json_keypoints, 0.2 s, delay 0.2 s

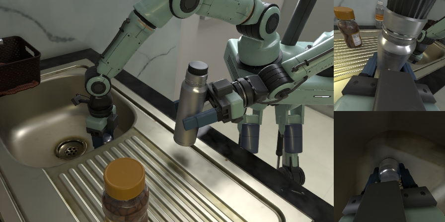R 147 -649 666, 0 0 -100, 94 -34 0, 53. L 285 -436 889, 18 -94 -30, -98 -19 0, 59. Camera 740 -529 1235, -80 9 -59, 7 100 7
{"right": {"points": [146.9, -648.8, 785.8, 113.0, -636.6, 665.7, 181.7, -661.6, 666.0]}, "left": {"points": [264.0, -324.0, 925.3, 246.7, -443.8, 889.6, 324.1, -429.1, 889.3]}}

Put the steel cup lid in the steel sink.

{"right": {"points": [146.8, -648.9, 777.2, 117.6, -638.4, 657.0, 176.9, -660.0, 657.3]}, "left": {"points": [263.9, -323.7, 925.7, 251.1, -442.8, 890.1, 319.5, -429.8, 889.9]}}
